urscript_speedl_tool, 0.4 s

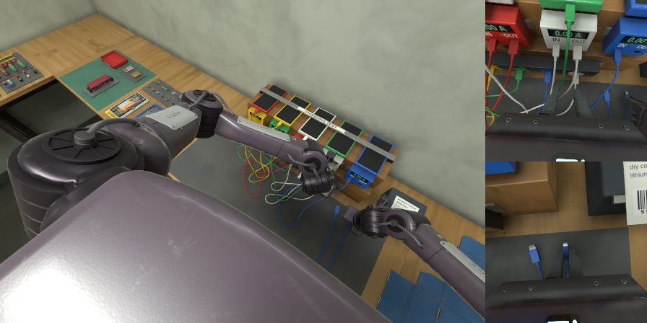R 397 751 201, 21 94 26, 78 0 -63, 11. L 257 670 317, 32 87 39, 77 1 -64, 28. Base. Camera 1586, 0 85 52, 100 0 0

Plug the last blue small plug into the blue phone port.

speedl(in_tool([-0.017, 0.002, -0.019, 0.00, 0.00, 0.00]), a=5) # right
rq_move(255) # right
speedl(in_tool([0.011, 0.004, -0.014, 0.00, 0.00, 0.00]), a=5) # left
rq_move(190) # left
set_base([0.000, 0.000, 0.000])
